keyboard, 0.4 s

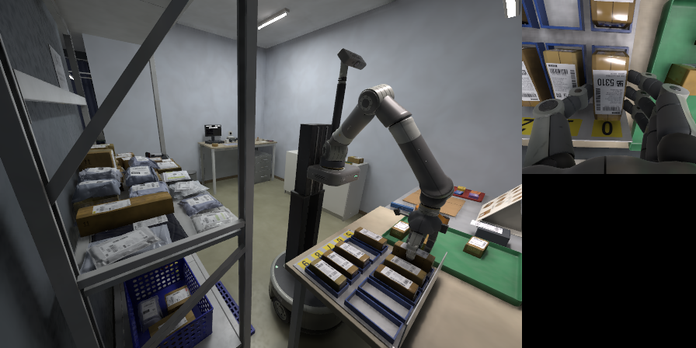R 634 511 631, 0 100 0, 80 0 60, 50, tips 0 -37 175, 30 36 178, 0 36 178, -30 36 178. Base. Camera 1434, 1 31 95, 100 -3 0

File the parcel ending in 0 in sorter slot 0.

> f20 x15
